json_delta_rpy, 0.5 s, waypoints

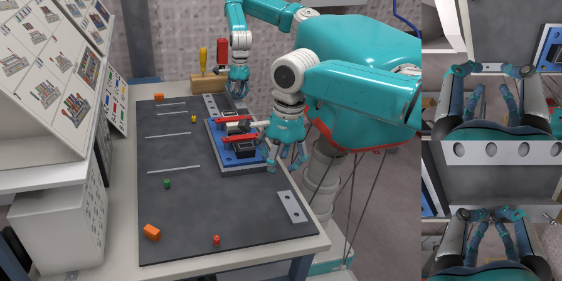R 300 -244 69, 0 0 -100, -71 -70 0, 21, tips 0 -17 123, 17 0 123, 0 17 123, -17 0 123. L 370 310 200, 0 0 -100, 71 -71 0, 45, tips 0 29 123, 29 0 123, 0 -29 123, -29 0 123. Base. Camera 625 780 636, -17 -79 -60, -98 21 1

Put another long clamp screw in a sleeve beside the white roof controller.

{"right": {"position": {"x": 0.0, "y": 0.8, "z": -3.0}, "grip": 0.08, "thumb": {"thumb_x": 0.0, "thumb_y": 5.0, "thumb_z": 0.0}, "index": {"index_x": -5.0, "index_y": 0.0, "index_z": 0.0}, "middle": {"middle_x": 0.0, "middle_y": -5.0, "middle_z": 0.0}, "ring": {"ring_x": 5.0, "ring_y": 0.0, "ring_z": 0.0}}, "left": {"position": {"x": 0.2, "y": 0.0, "z": 0.0}, "thumb": {"thumb_x": 0.0, "thumb_y": 0.8, "thumb_z": -0.4}, "index": {"index_x": 0.1, "index_y": 0.0, "index_z": -0.2}, "middle": {"middle_x": 0.0, "middle_y": 0.1, "middle_z": 0.8}, "ring": {"ring_x": -0.3, "ring_y": 0.0, "ring_z": -0.2}}, "base": {"forward": 0.1, "left": 0.0, "turn_left": 0.0}}
